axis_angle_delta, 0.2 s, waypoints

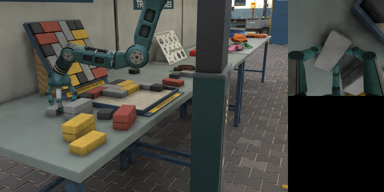R 492 121 28, 0 0 -100, -100 0 0, 65, tips 0 -51 152, 31 18 151, -31 18 150. Base. Camera -264 1046 414, 36 -89 -29, -93 -37 -2

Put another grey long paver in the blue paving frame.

position: 0.0 -0.1 1.6; rotation: 0.03 0.50 -0.87 0.4; gripper: 5.1; thumb: 0.0 3.4 -0.9; index: -1.9 -1.7 -0.9; middle: 1.8 -1.7 -0.8
base: 0.0 0.0 0.0
